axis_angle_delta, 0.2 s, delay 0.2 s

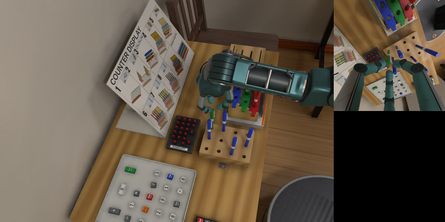R 530 107 177, -1 0 -100, -76 65 0, 20, tips 0 -18 153, 16 9 153, -15 9 152. Base. Camera 261 578 936, 40 -41 -82, -81 -58 -11

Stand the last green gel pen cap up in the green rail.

position: 0.0 0.0 -3.0; rotation: 0.57 -0.82 0.03 0.3; gripper: 2.0; index: 0.0 0.0 0.0; middle: 0.0 0.0 0.0
